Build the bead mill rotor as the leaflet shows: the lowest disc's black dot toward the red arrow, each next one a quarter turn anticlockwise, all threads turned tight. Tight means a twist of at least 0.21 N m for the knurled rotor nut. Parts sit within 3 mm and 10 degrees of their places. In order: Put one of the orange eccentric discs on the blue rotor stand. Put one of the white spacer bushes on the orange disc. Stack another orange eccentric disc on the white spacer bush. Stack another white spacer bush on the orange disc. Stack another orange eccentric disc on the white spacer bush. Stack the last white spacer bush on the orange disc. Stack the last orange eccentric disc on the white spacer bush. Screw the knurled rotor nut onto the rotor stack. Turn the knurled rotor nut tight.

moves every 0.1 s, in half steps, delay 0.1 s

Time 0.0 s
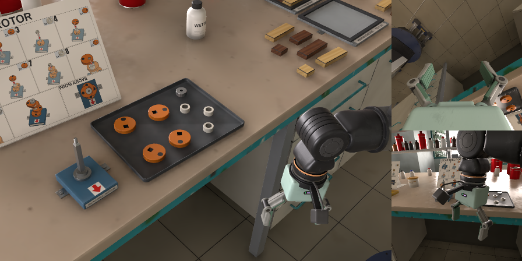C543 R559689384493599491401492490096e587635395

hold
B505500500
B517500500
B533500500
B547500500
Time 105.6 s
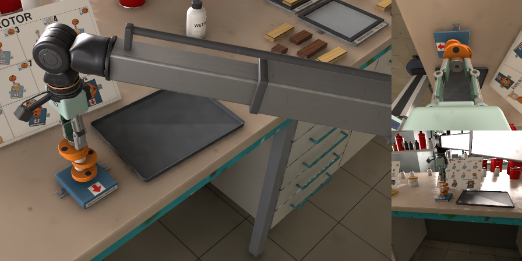C543 R445674426500600500431500573031e470620423

hold
R500500500500500500500
hold
R500498500
R500492500498500503500
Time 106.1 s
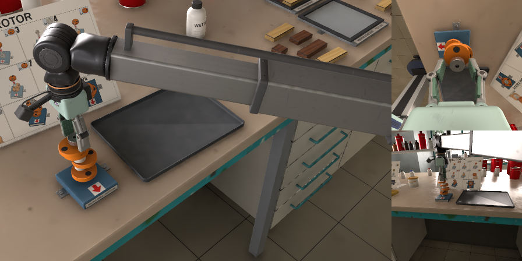C543 R445674426500600500432500573052e470620424

R498482499494500505500
R501464498488500514500
R506450499482500519500
R522444496478500526500
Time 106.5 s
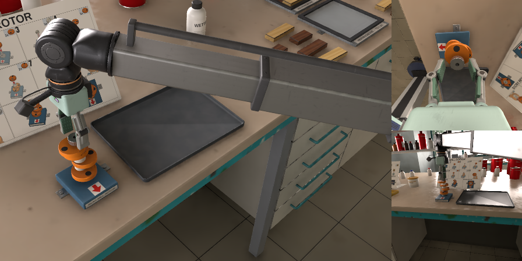C543 R445671426497600497432500573052e471618425

R538450494474500528500
R554462491473500530500
R563472492471500529500
R563476492474500528500
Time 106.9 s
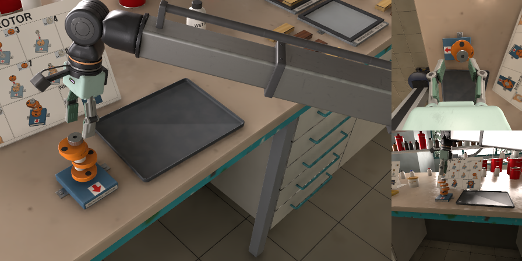C543 R451663425481596482432500573052e486612432

R556480492476500525500
R542486495482500519500
R529492496487500513500
hold
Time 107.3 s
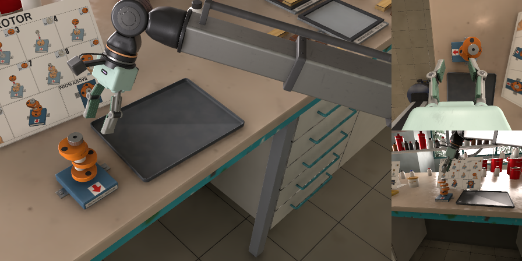C543 R461659424466589469432500573052e504613437

hold
hold
hold
hold
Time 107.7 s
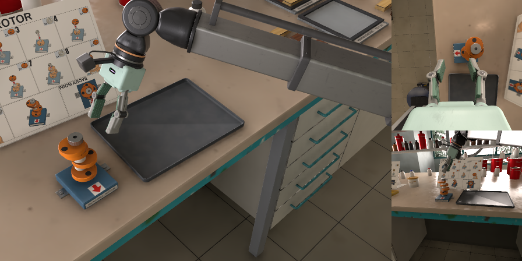C543 R463658423464587466432500573052e508614438

hold
hold
hold
hold
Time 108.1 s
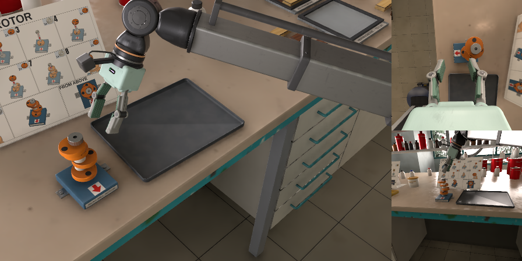C543 R463658423464587466432500573052e507614438

hold
hold
hold
hold
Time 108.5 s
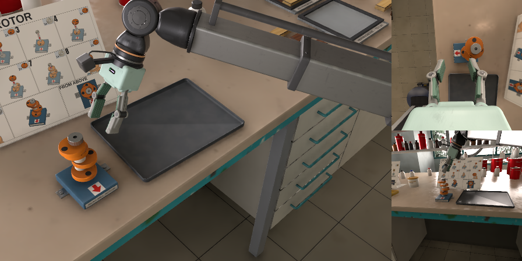C543 R463658423464587466432500573052e507614438

done
